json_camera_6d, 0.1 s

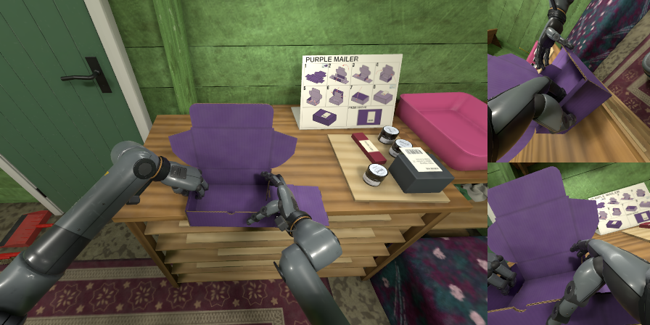R 40 99 619, -73 10 68, 35 -79 50, 96, tips 17 -27 116, 30 117 117, 6 119 117, -19 117 116. L -152 96 658, 1 50 87, -100 4 -1, 5, tips 17 -36 123, 24 -57 123, 6 -58 123, -14 -43 57. Base. Head 0 45. Camera 581, 0 -71 -71
{"right": {"position": [0.040, 0.099, 0.619], "rotation": [-0.586, -0.603, -0.542, 0.352, -0.791, 0.499], "gripper": 0.096, "thumb": [0.017, -0.027, 0.116], "index": [0.030, 0.117, 0.117], "middle": [0.006, 0.119, 0.117], "ring": [-0.019, 0.117, 0.116]}, "left": {"position": [-0.152, 0.096, 0.658], "rotation": [0.034, 0.868, -0.496, -0.999, 0.035, -0.007], "gripper": 0.005, "thumb": [0.017, -0.036, 0.123], "index": [0.024, -0.057, 0.123], "middle": [0.006, -0.058, 0.123], "ring": [-0.014, -0.043, 0.057]}, "base": [0.000, 0.000, 0.000], "head": [0.001, 0.785]}

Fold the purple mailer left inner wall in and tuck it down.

{"right": {"position": [0.040, 0.099, 0.621], "rotation": [-0.585, -0.605, -0.541, 0.352, -0.790, 0.502], "gripper": 0.096, "thumb": [0.017, -0.027, 0.116], "index": [0.030, 0.117, 0.117], "middle": [0.006, 0.119, 0.117], "ring": [-0.018, 0.114, 0.117]}, "left": {"position": [-0.153, 0.105, 0.667], "rotation": [0.035, 0.864, -0.502, -0.999, 0.036, -0.008], "gripper": 0.000, "thumb": [0.019, -0.045, 0.120], "index": [0.024, -0.055, 0.122], "middle": [0.006, -0.053, 0.121], "ring": [-0.013, -0.043, 0.057]}, "base": [0.000, 0.000, 0.000], "head": [0.001, 0.784]}
